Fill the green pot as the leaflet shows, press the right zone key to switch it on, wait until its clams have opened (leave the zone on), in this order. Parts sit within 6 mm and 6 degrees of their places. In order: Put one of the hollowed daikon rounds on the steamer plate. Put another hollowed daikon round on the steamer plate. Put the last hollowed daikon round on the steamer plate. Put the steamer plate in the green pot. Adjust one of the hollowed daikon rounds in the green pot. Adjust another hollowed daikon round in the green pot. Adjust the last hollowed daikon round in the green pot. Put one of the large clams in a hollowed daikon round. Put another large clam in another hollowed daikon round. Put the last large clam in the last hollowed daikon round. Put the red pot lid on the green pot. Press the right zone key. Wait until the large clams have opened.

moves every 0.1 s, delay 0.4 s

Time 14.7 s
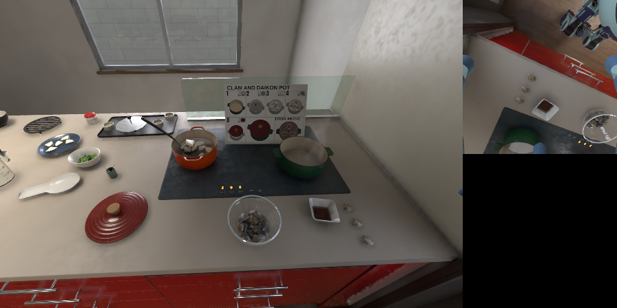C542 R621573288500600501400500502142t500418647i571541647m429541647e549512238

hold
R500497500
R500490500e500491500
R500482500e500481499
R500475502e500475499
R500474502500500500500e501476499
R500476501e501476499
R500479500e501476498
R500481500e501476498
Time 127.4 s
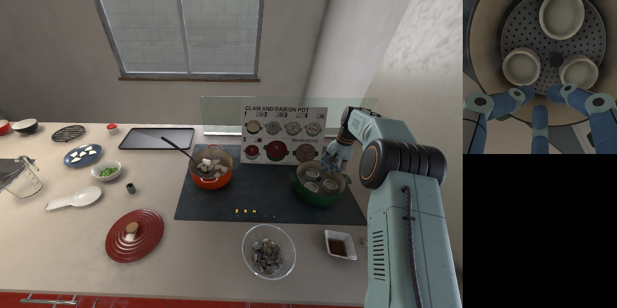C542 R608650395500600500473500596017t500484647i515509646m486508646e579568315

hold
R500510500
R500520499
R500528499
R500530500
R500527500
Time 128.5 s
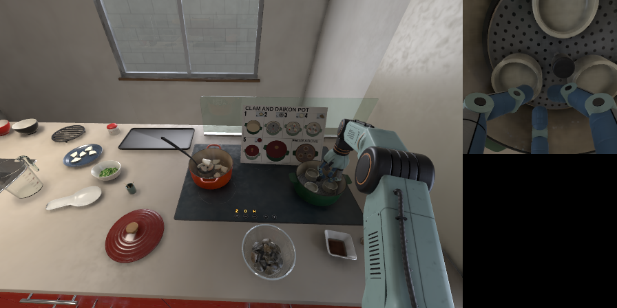C542 R609664395500600499480501598018t500483647i515509646m485509646e581575317

hold
Rt500505500m504498500
Rt500505500i496498500m504497500
Rt500505500i496498500m504497500
Rt500506500i496498500m504497500
Rt500502499i499499499m502499499
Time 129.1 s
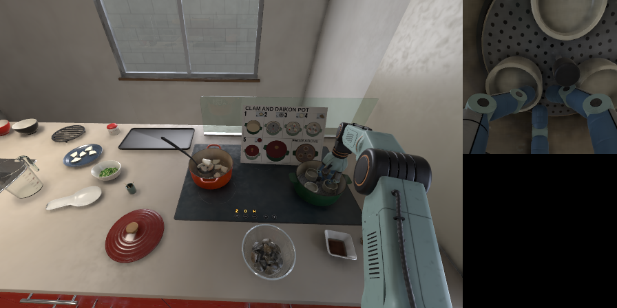C542 R609666395500600499480500598012t500487647i513507647m487508647e581576318

Rt500505497i495497497m506496496
Rt500508495i491494494m510494494
Rt500510494i489493493m511492492
Ri491493494m508492494
Rt500507497i495495497m503494498
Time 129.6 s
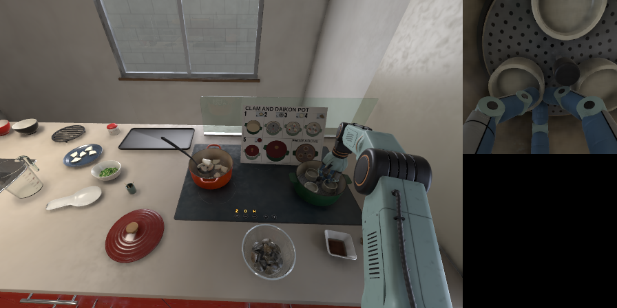C542 R609666395500600500480500598005t500491648i509506647m490506648e581576318

R500500500501501500500m502495498
R500498499501503500500i496495497m502494498
R501496498500504500500t500507496
R501496497500506500500
R501498496500508500500
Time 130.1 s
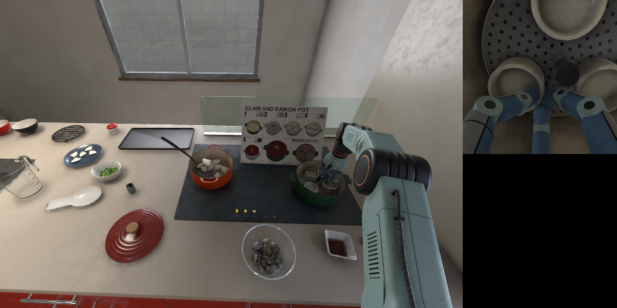C542 R609666395500600500480500598002t500491647i507506646m494506646e581576318

R500500496500509500500
R500501497500509500500
R500502498t500509496m502494498
R500503499t500507497i497496498m501496498
R500503500t500502499i499499499m500498499
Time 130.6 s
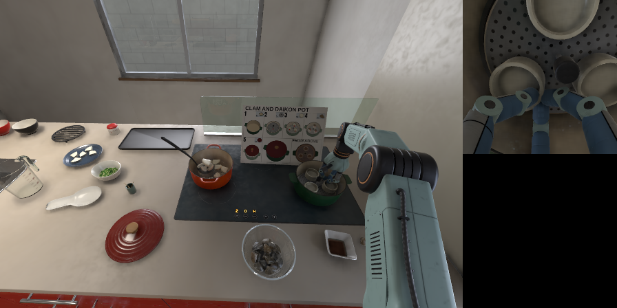C542 R609665394500600500491500600002t500490647i507505646m493505646e581573317

Rt500499500i501500500m499501500
Rt500496500i503501500m497501500
Rt500495500i505502500m495502500
Rt500493499i507503500m493503500
Rt500495500i505502501m495502501
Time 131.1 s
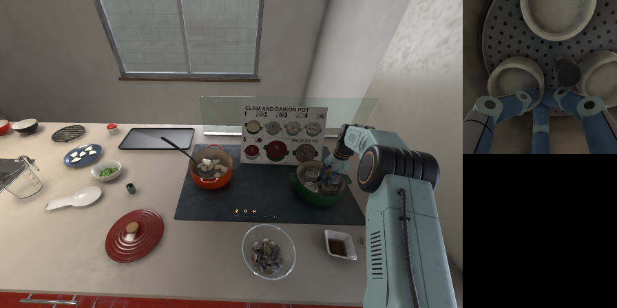C542 R609666393500600500498500600003t500490647i508506646m493506646e581573316

Rt500498500m496501501
hold
hold
R500491500
R500481500
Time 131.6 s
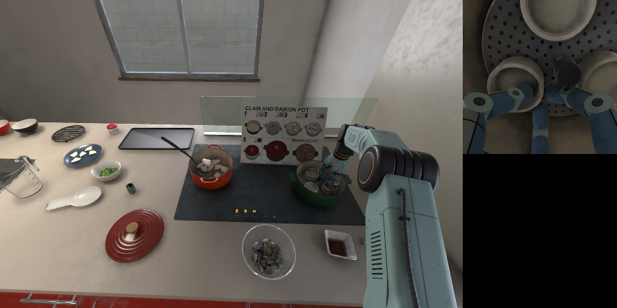C542 R609666393500600500497500600018t500482647i515508647m486508646e581573317

R500471500500502500500
R500467501499506500500
R499468503500515500500
R497477504500524500500
R496488505500532500500
R495497506499537500500
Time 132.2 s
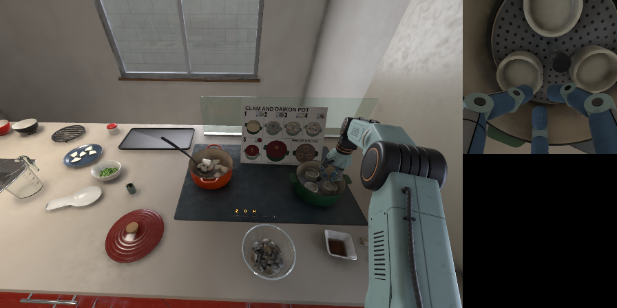C542 R609657393500600500500500600018t500483647i515509647m485508646e581569315

R496501506500539500500
R496502506500540499500
R495502506500540500500
R495502506500539500500
R496501506500539500500
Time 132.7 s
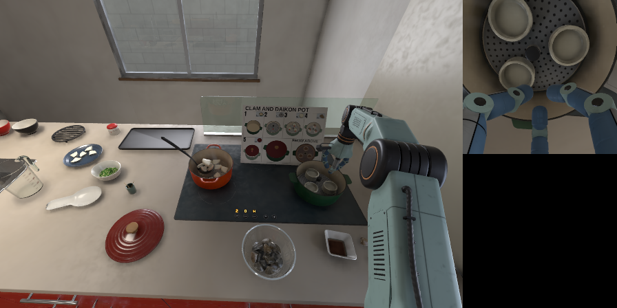C542 R607649395500600500551500586018t500483647i515509647m485508646e580568315

R496501506500539500500
R495502506500540499500
R495501506500538499500
R496501505500533500500
R497501504500528500500
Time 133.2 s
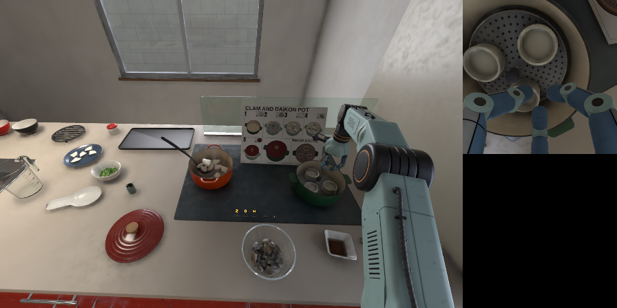C542 R605650399500600500596500528018t500483647i515509647m485508646e579572317

R498501504500521500500
R499501502500513500500
R500501501500506500500
R500499500
hold
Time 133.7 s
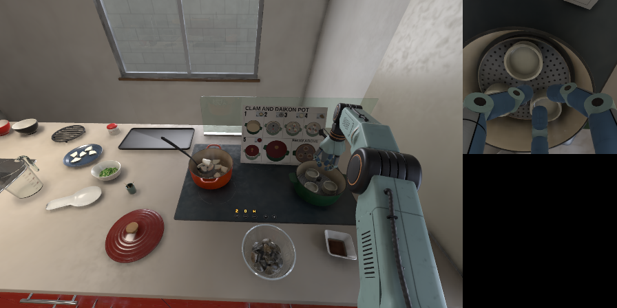C542 R603650401500600500595500468018t500483647i515509647m485508646e578577319

hold
R500510500
R500520501
R499528501500499500500
R499530500
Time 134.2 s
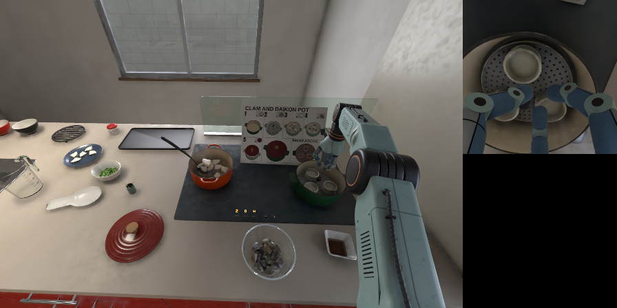C542 R603650402500600500592500460018t500483647i515509647m485508646e578578319

R500526500
R500518500
R500510500
R500503500
hold
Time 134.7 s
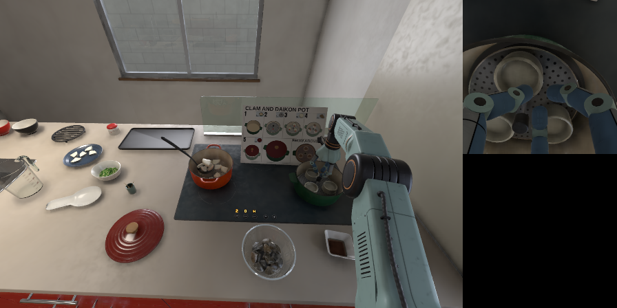C542 R602662402500600499592500461018t500483647i515509647m485508646e578582320

Rt500506500i496498500m504498500
hold
Rt500506500i495497500m504498500
Rt500506500i495497500m504498500
Rt500506500i495497500m504498500
Rt500501499i499500499m504497500
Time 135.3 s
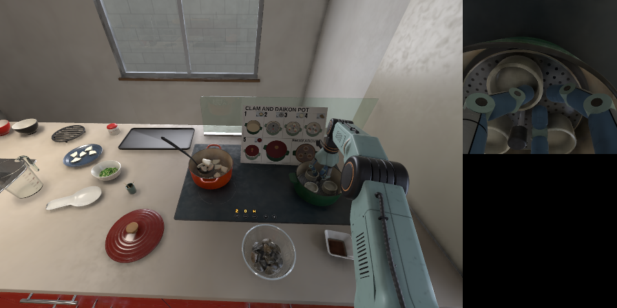C542 R602666402500600500592500461014t500485647i514508647m487508647e578584321

Rt500504498i497497498m502498499
Rt500507496i493494495m506496496
Rt500511495i490492494m509494494
Rt500508496i493494496m506495496
Ri495494497
Rt500508496i496494497
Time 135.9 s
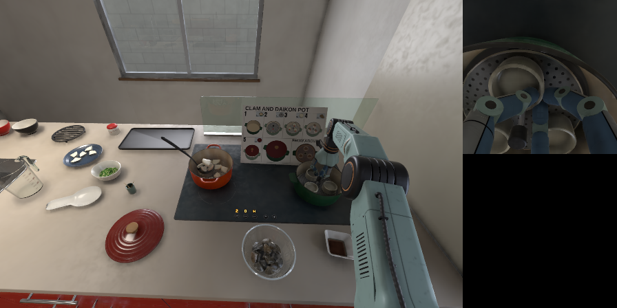C542 R602666402500600500592500461005t500490648i509507647m491506647e578584321

hold
R501498500500503500500
R502496499500505500500
R503497499500508500500
R503498498500511500500m504494496
R503500498500512500500
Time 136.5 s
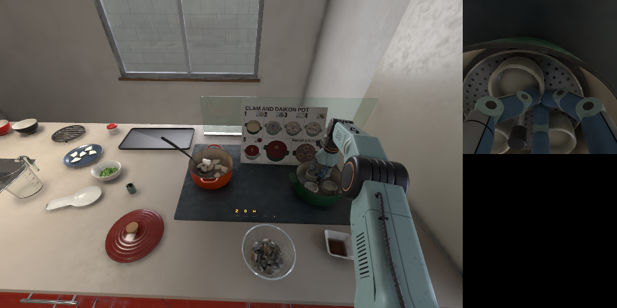C542 R602666402500600500592500461002t500491647i507506646m493506646e578584321

R503501499500511500500
R502503499i497493497m504494497
R501503500500502500500t500506497i498495498m503495498
R501502500t500502499i499498499m501498499
Rt500499500i501501500m499500500
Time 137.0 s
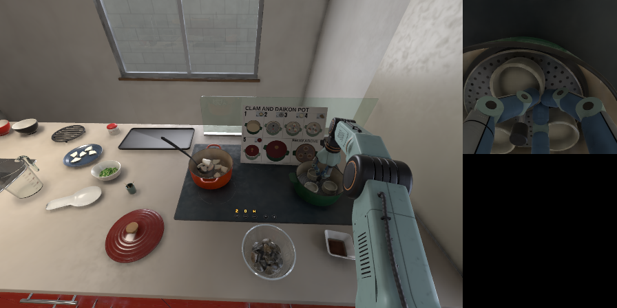C542 R604665401500600500584500446002t500491647i507506646m493505646e579583320

R500500500t500497500i503502500m497502500
Rt500495500i505503500m495503500
Rt500492499i507503500m492504500
Rt500494499m495502500
Rt500497500i504501501m497500501
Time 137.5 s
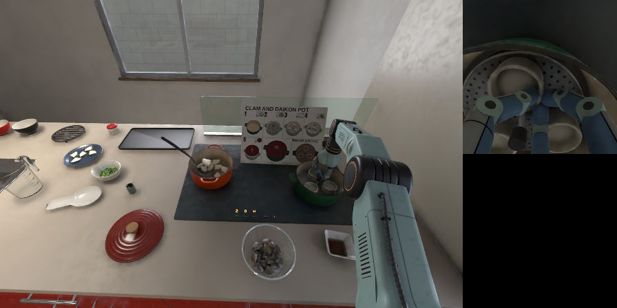C542 R604666401500600500581500441003t500490647i507506646m492506646e579584320

hold
Rt500501500
Ri500499500
hold
hold
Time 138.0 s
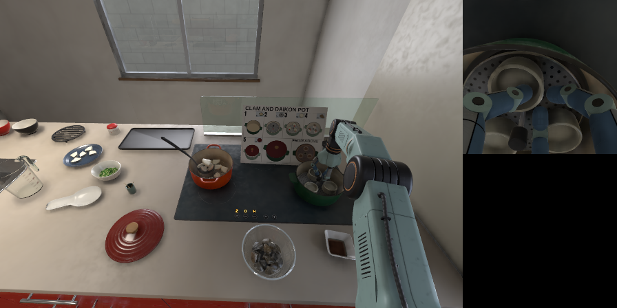C542 R604666401500600500581500441019t500482647i515509647m485509647e579584320

R500491500
R500480500
R499470497500498500500
R496466493500496500500
R491471482500490500500
R486480471500484500500
R483491466500481500500
R484500467500482500500
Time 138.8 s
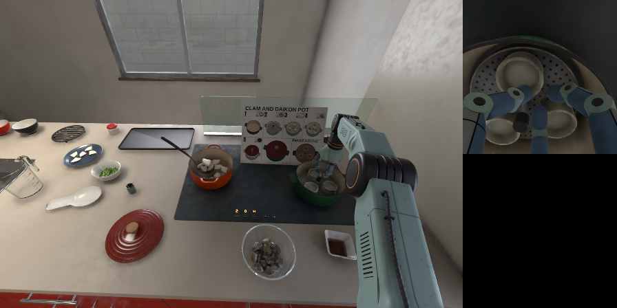C542 R604658401500600500582500442018t500483647i515509647m485508647e579579319

R488503474499486500500
R492502483499490500500
R496501492
hold
hold
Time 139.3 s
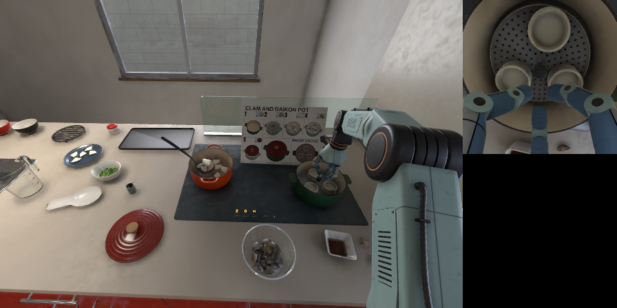C542 R598650388500600501593500464018t500483647i515509647m485508647e574554309

hold
R499510500
R499520500500502500500
R499528500
R500531501
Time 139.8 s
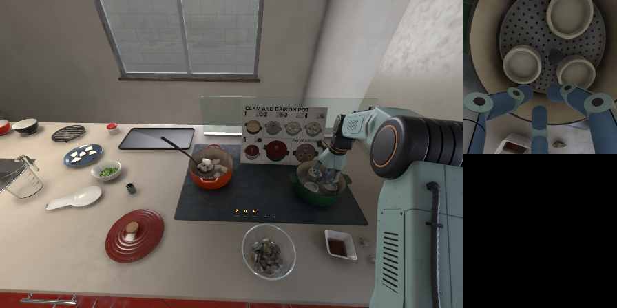C542 R595650382500600500597500475018t500483647i515509647m485508647e573550307

R500527500
R500519500
R500510500
hold
hold
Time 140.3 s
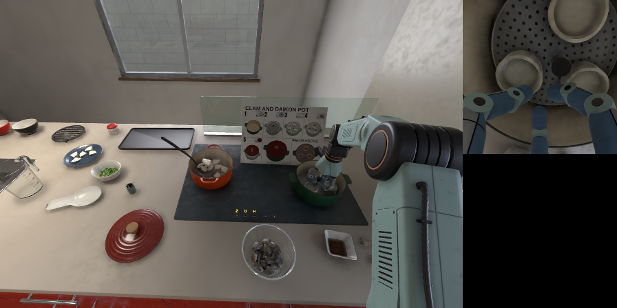C542 R595661382500600500596500474018t500483647i515509647m485508647e573555310

Rt500505500i495497500m505498500
hold
Rt500505500i495497500m505497500
Rt500505500i495497500m505497500
Rt500505500i495497500m505497500
Rt500501500i499499500m505497500
